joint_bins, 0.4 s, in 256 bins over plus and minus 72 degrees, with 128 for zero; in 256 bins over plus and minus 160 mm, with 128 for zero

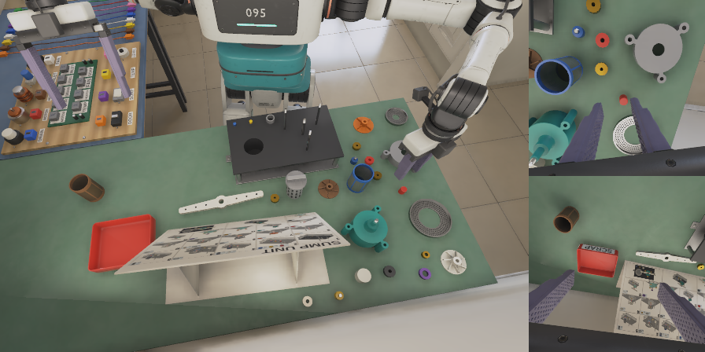R joints 151 75 -112 117 -72 90 -154, 419 -320 1125, 46 14 -88, -30 95 0, 128. L joints 104 77 -100 106 -89 92 -119, 422 419 908, 5 4 -100, -54 84 0, 42. Torso joints 303. Base. Camera 795 100 1572, -44 -7 -90, -10 99 -3

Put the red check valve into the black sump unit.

128 128 128 128 128 128 128 255 124 124 120 112 132 120 136 73 128 128 128 128
